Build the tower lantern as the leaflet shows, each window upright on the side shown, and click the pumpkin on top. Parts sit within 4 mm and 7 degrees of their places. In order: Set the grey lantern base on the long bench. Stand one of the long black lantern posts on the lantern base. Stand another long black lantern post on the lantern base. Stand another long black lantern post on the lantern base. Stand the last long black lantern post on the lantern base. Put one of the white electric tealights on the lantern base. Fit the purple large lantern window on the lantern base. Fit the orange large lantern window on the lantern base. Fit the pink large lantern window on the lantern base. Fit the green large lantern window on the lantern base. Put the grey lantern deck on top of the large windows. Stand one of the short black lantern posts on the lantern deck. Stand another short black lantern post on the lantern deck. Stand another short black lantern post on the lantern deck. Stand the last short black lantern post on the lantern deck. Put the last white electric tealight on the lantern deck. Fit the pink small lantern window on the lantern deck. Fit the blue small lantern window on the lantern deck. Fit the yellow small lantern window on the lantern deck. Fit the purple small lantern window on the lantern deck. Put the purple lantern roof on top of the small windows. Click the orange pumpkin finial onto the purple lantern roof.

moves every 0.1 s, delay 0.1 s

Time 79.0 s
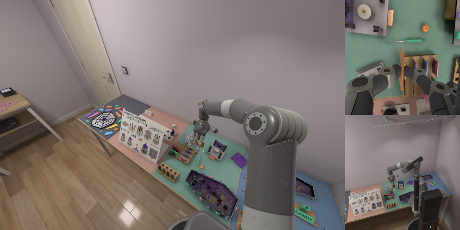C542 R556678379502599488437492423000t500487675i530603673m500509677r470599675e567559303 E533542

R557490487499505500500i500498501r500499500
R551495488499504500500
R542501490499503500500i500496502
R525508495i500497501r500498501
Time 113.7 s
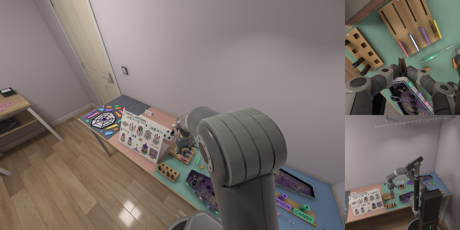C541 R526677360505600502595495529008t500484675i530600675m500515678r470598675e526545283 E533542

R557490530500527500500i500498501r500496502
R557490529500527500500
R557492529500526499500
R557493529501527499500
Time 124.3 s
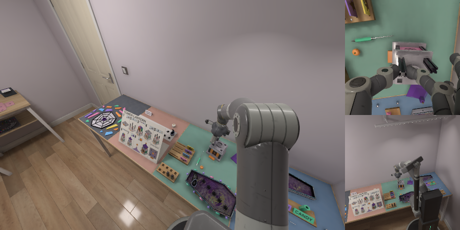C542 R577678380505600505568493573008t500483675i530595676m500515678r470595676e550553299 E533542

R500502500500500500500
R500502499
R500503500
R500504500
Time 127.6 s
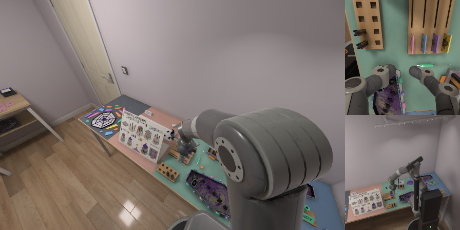C542 R514681346504600505558494581024t500475676i530624657m500523678r470624657e528541275 E533542

R449519472499497501500
R455523475499497501500
R463526481500497501500
R478524488
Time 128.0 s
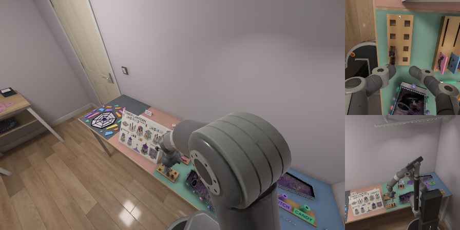C542 R494691335503600504554494584024t500475676i530624657m500523678r470624657e518544276 E533542

R492519495
R499510499
R501503500
hold
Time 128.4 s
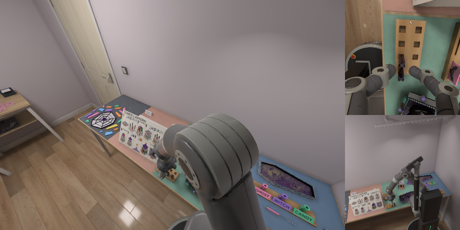C542 R491696334503600504554495584024t500475676i530624657m500523678r470624657e515547279 E533542

hold
R500508501
R500516500t500504500m500496500
R500518500m500495500
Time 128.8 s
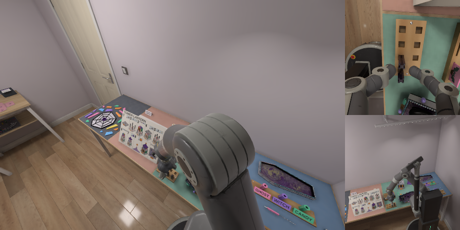C542 R491700334503600504554495584023t500476676i530624657m500522678r470624657e514549281 E533542

R500515500t500504500
R501509500t500504500m500495500
Rt500504500m500495500
R500501500t500504500m500495500
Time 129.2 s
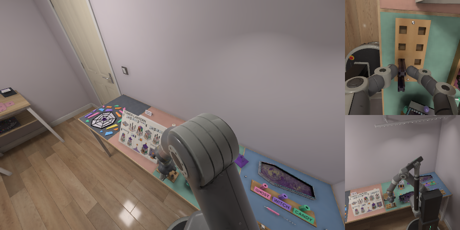C542 R492704334503600504554495584012t500481676i530624657m500516678r470624657e512551284 E533542

Rt500501500m500498500
Rt500503499i500499502m500494498r500498501
R500497500t500507497i500495505m500487494r500493506
R500487500t500511496i500493506m500482492r500493506
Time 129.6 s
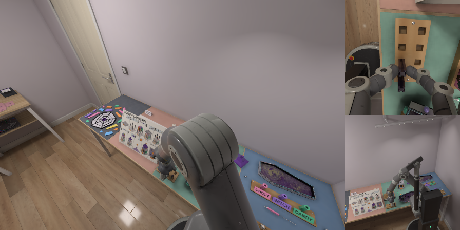C542 R491704334503600505554495584010t500482676i530623658m500514678r470622659e512551284 E533542

R503475500i500493506m500484493r500492506
R515466504500501500500t500511496i500492506m500484493r500492506
R528461510i500492506r500492506
R541465516499502500500i500492506r500492505
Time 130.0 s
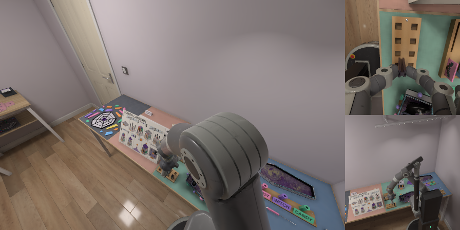C542 R498690336503600505555494583008t500482675i530614666m500514678r470613666e521543276 E533542

R551471519499503500500i500492505r500492505
R557478521500503499500i500492505r500492505
R559482522500503499500r500492505
R558485521499504500500i500493504r500492504
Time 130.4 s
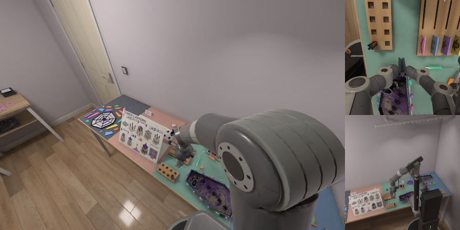C541 R522679345503600505558495581008t500482675i530605672m500514678r470603672e533539274 E533542

R559487522500504500500
R560488522500503499500r500495502e514502508
R560489521500503499500i500497501r500496502e512504511
R559491522500503499500
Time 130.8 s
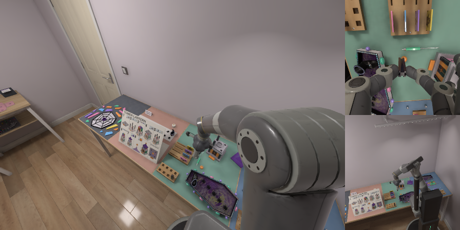C542 R548674355503600504563495578008t500482675i530600674m500514678r470597675e540540278 E533542

R560492523500504499500i500498501
R561494523500504500500i500497501
R559497522501503500500
R553503519501503499500
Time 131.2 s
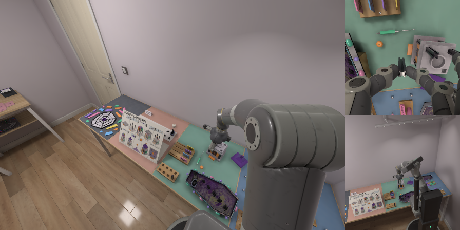C542 R575671365503600504567495574008t500482675i530596676m500514678r470595676e549544286 E533542

R543509515
R527514510500501500500
R512516505
R503510501501501499500
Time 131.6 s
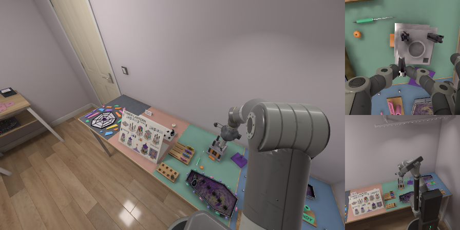C542 R588677370503600503568496573008t500482675i530595676m500514678r470594676e554550294 E533542

hold
hold
hold
hold
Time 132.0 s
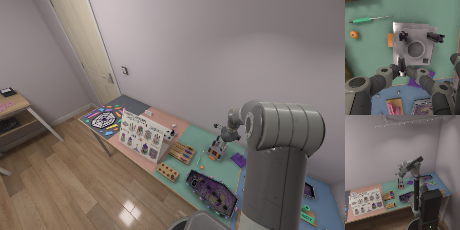C542 R588677370504600504569495572008t500482675i530595676m500514678r470594676e554550294 E533542

R501502499500499500500
R502503498500499499500
R502503498
R500502499
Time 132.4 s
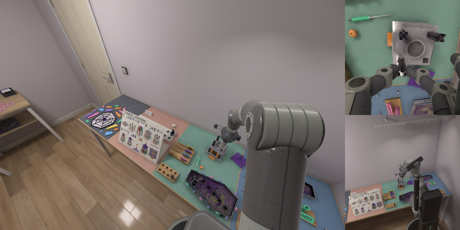C542 R589678369504600504568494573008t500482675i530595676m500514678r470594676e554550294 E533542

R500502499
R500502499
R500503500
R500505500
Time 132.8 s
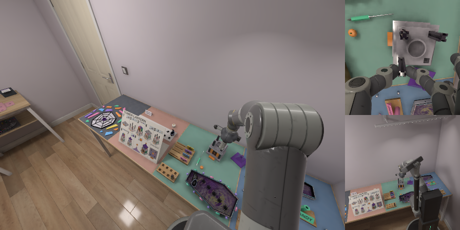C541 R589679369504600504568494573008t500482675i530595676m500514678r470594676e554550295 E533542

R500506500
R500505500
R500503500
hold
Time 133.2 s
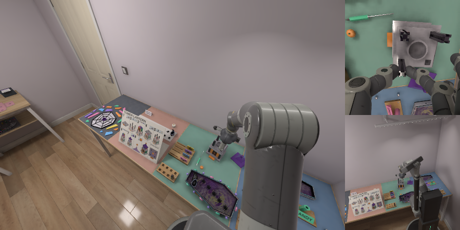C542 R589682369504600504568494573008t500482675i530595676m500514678r470594676e554551296 E533542

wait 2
R500501500t500506498m500491497
Rt500501500m500499500
Rt500499500m500501500
Rt500497500m500502500
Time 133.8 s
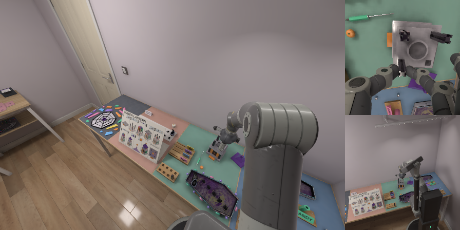C542 R589682369504600504568494573010t500482676i530595676m500515678r470594676e554551296 E533542

R501499500t500496500m500503500
Rt500494500i500507497m500506500r500507497
R500498500i500516491r500517491
R500497500t500497500i500517490r500523486
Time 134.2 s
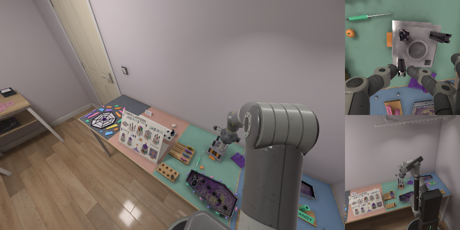C542 R589681369504600504568494573020t500477676i530601673m500520678r470601674e554551296 E533542

R500488500i500516490m500502500r500520486
R498479499i500514490r500513490
R490477495500499500500i500512491r500509493
R479481490
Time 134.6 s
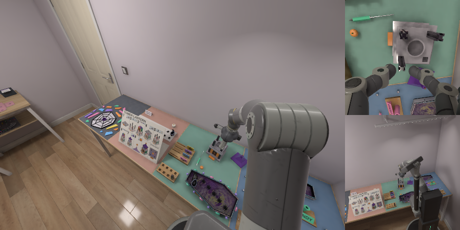C542 R587674368504600504568494573023t500476676i530620661m500522678r470621660e553548291 E533542

R463489484500498500500i500504496r500503497
R449496478500497500500
R443502475500496500500i500501499
R443506474500496501500i500505496r500505496
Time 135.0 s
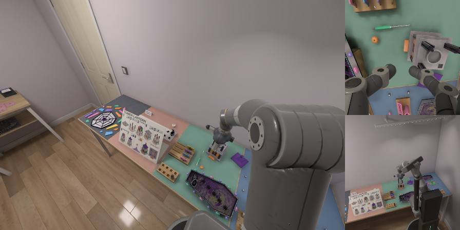C541 R567672359504600505564493576023t500476676i530620661m500522678r470620661e546541281 E533542

R444509474499497501500i500505496r500505496
R444510475499497500500
R442511475499497500500
R443512475500497501500
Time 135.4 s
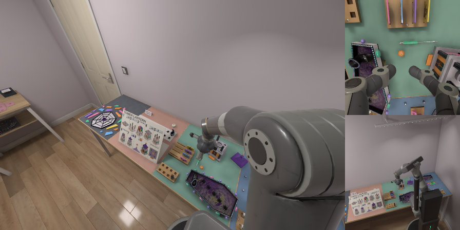C542 R541676348504600505561494579023t500476676i530624658m500522678r470624657e539538274 E533542

R444513475500497501500
R445514475500497501500
R445517476500497501500
R446520476499496501500
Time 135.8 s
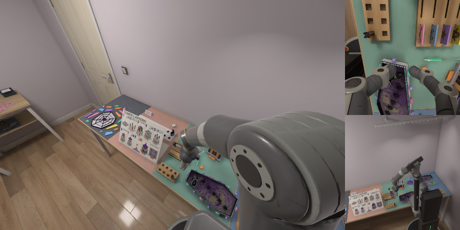C541 R516683337503600505557494582023t500476676i530624658m500522678r470625657e531538271 E533542

R452523479
R461525482500498501500
R477524489e479510509
R491520496
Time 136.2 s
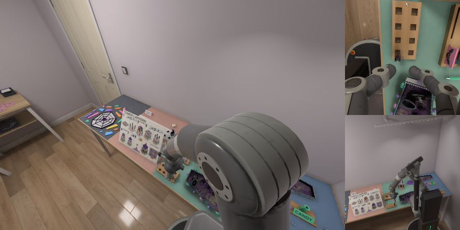C542 R500693329503600505554494584023t500476676i530623658m500522678r470625657e521543275 E533542

R499511500
hold
hold
hold
